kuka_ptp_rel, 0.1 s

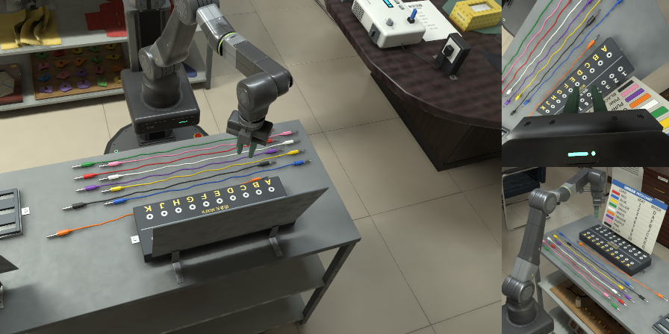R joints -17 38 44 0 98 56, 643 114 240, 0 0 -100, 63 78 0, 22. Torso joints 315. Base. Camera 1375 -250 1232, -54 29 -79, 33 94 12

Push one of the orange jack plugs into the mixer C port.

PTP_REL {A1 0.05, A2 0.08, A3 -0.18, A4 0.00, A5 0.10, A6 -0.05}
SET_torso({t1 -8.8})
